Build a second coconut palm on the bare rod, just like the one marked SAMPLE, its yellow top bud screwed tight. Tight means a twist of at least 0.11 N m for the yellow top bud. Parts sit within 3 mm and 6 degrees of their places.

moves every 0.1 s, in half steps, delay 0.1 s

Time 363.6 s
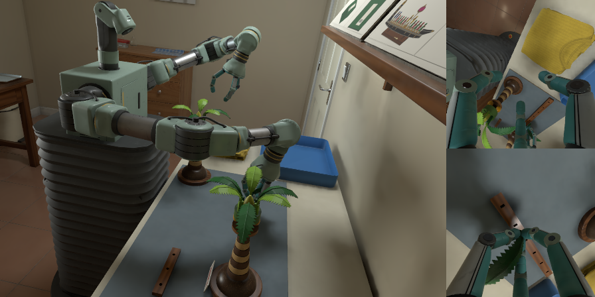C526 R534642463473596505468486594003t500490645i508505645m492505645e485581430 L507590566467594497564525573069t500543646i537479647m463479646e490556625

hold
hold
R489470503501490496500
R482440507502478493500
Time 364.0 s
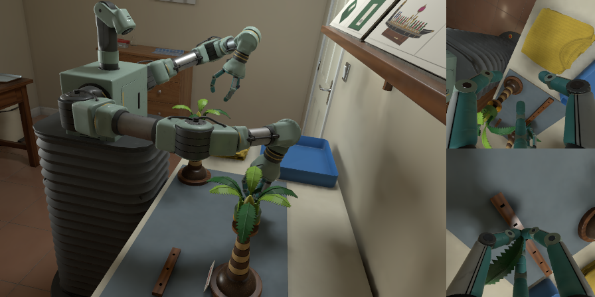C526 R534642463473596505469486594002t500491645i508505645m492504645e485581430 L507590566467594497564525573069t500543646i537479647m463479646e490556625

R472398514502464487500i496499498
R464374521502452484500e480420483
R459356524500446483500e478406488
R457352525497442483500e476402498
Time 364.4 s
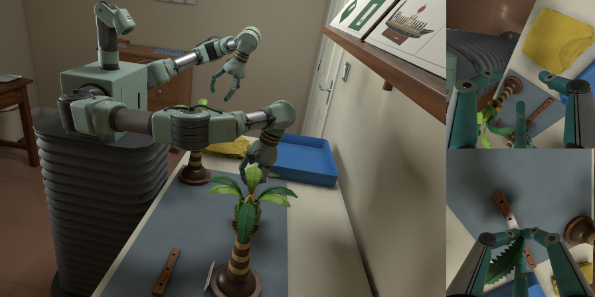C526 R530627465479598501451488586002t500491645i508505645m492504645e483571427 L507590566467594497564525573069t500543646i537479647m463479646e490556625

R457350528496440484500
R453354532495436486500
R449358539492430486500
R443362547489426486500
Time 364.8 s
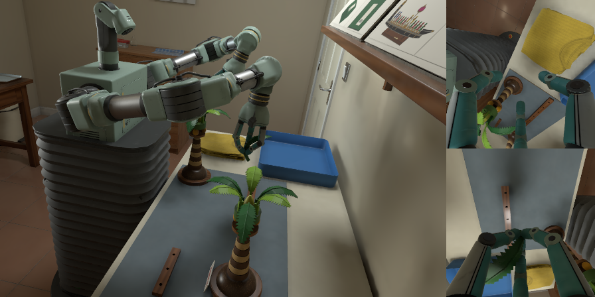C526 R524601470490599494422496562002t500491645i508505645m492504645e477553426 L507590566467594497564525573069t500543646i537479647m463479646e490556625

R436370560486418486500m503500499
R427382571482412487500 L497496494499502499500
R418402585475406488500 L499492479490518496500
R414424595469402491500 L502488456479540493500
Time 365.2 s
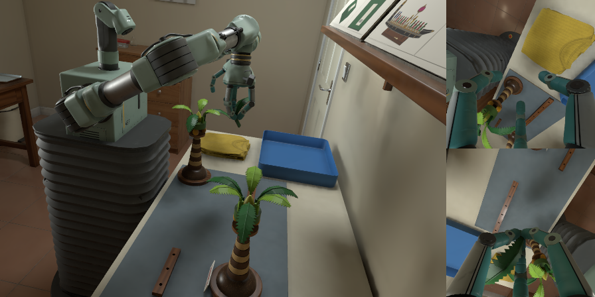C526 R513578479505599484402508517002t500491645i508505645m492505645e469533433 L507590566467594497564525572069t500543646i537479647m463479646e490556625

R412446599465402495500 L505482425466566488500
R415462596462404498500e471440587 L507478401456586484500
R420480589460410502500e475452589 L507474387451600478500
R424494585459414507500e478460592 L509472383451604475500
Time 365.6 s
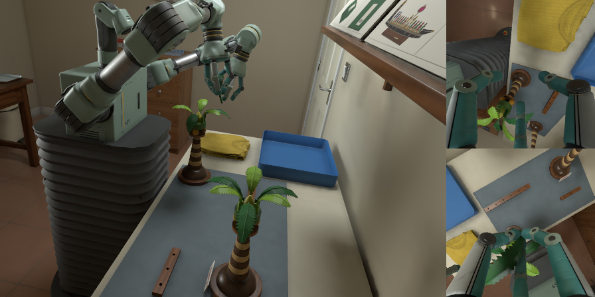C526 R499567497523593472410509457002t500491645i508505645m492505645e462519447 L508588555471595491586531541069t500543646i537479647m463479646e494556618

R427508582456418509500e478468594 L509472383451606470500
R428516578455422511500 L507472384452606468500
R435530568457430511500 L506474386454604464500
R443540559460442508500 L507474387458600463500
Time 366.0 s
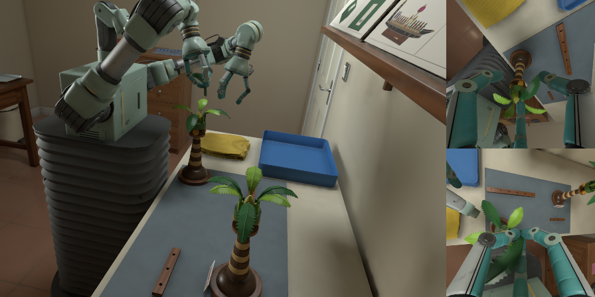C526 R486567511536586463444488418002t500491645i508505645m492505645e457512464 L510583534477595479594517472069t500543646i537479647m463479646e501555606

R458556538472462502500 L506476397464590463500
R473568518482480496500 L505480411471576467500
R489570503493492493500 L504484435478556474500
R497564494 L502490456485538481500
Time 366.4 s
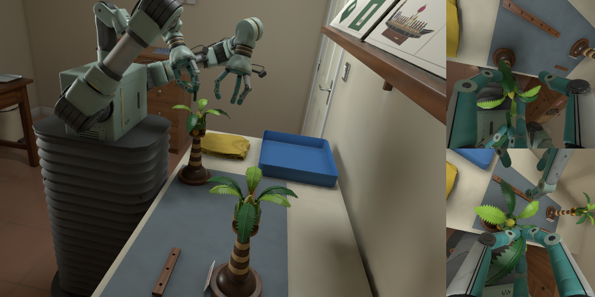C526 R479576520545578458469469410002t500491645i508505645m492505645e456512477 L512579516483594469564487424069t500543646i537479647m463479646e504554594

R502550493
R500538494 L497496491496508496500
R499522499 L497496497
hold
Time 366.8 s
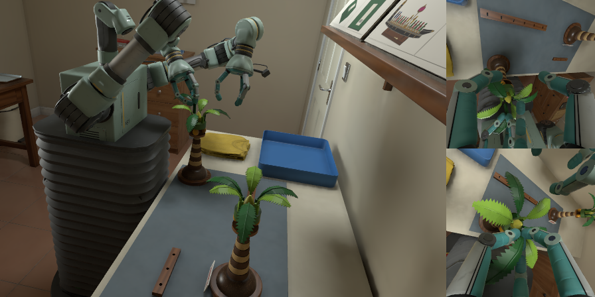C526 R479586519548577457469469410002t500491645i508505645m492505645e462517479 L513578510485593466549477416069t500543646i537479647m463479646e505554591

hold
R497498497
hold
hold
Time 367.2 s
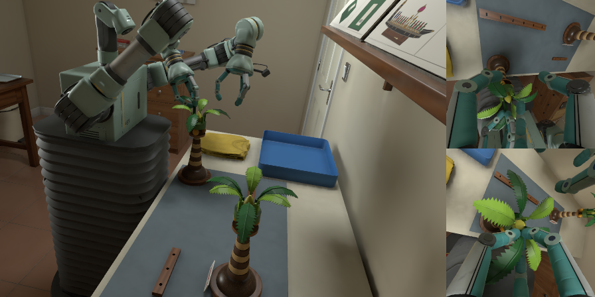C526 R479588519548577457469469410002t500491645i508505645m492505645e463518480 L513578510485593465548476416069t500543646i537479647m463479646e505554591

Rm503500499
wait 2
R497498497497498500500
R499500496496496499500
R499510496
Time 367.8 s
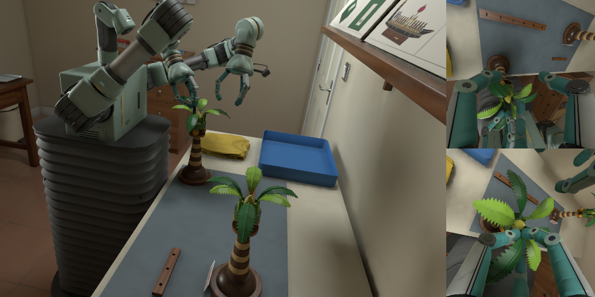C526 R479588519548577457469469410002t500491645i508505645m492505645e463518480 L513578510485593465549476416069t500543646i537479647m463479646e505554591

R499516499
R499514499
R497506497
hold
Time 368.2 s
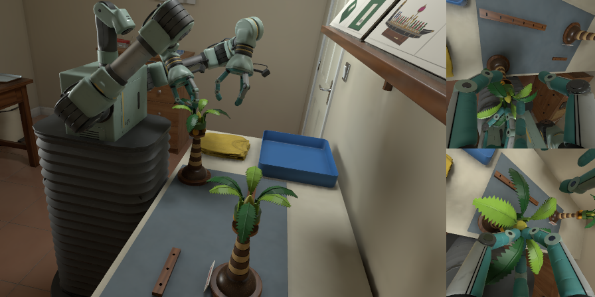C526 R479590519549576457470468410002t500491645i508505645m492505645e463519481 L513578510485593465549476416069t500543646i537479647m463479646e505554591

R496498499
hold
hold
R496502499497502500500
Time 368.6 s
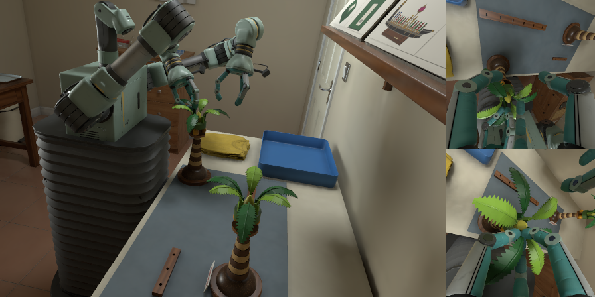C526 R479591519549576457470468410002t500491645i508505645m492505645e464519481 L513578510485593465549476416069t500543646i537479647m463479646e505554591

R496504499e508510506
R496504499
R497504500
R499504499
